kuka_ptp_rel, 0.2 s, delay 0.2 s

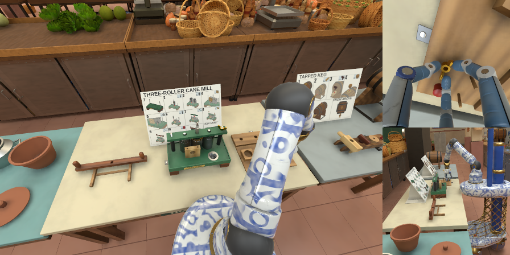R joints 22 41 -31 104 28 43 -63, 388 -332 28, -1 -1 -100, 100 -8 0, 24, tips 0 -19 147, 18 10 147, -17 10 147. Torso joints 459. Base. Head -5 48. Camera 19 144 722, 67 -6 -74, -9 -100 0

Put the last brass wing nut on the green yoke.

GRIP(0.4)
SET_thumb({thumb_x 0.0, thumb_y -1.1, thumb_z 0.1})
SET_index({index_x -2.2, index_y -1.1, index_z 0.1})
SET_middle({middle_x 2.7, middle_y -1.6, middle_z 0.1})
